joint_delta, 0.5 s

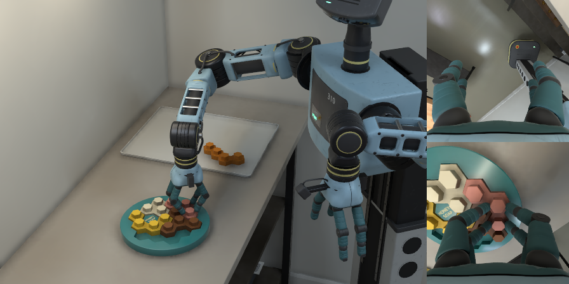R joints 72 41 -89 104 -106 82 64, 442 -138 48, 0 0 -100, -100 1 0, 22, tips 19 -19 131, 19 20 131, -19 20 131, -19 -19 131. L joints 48 123 -28 128 -58 95 -72, 280 402 318, 0 0 -100, 0 -100 0, 112, tips 19 66 131, 19 -66 131, -19 -66 131, -19 66 131. Torso joints 778. Base. Camera 819 1384 1174, -24 -82 -51, -96 29 -1

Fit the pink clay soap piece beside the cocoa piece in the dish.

R496498498497495495500485t500502500i500496499m500496499r500504499 B500500500
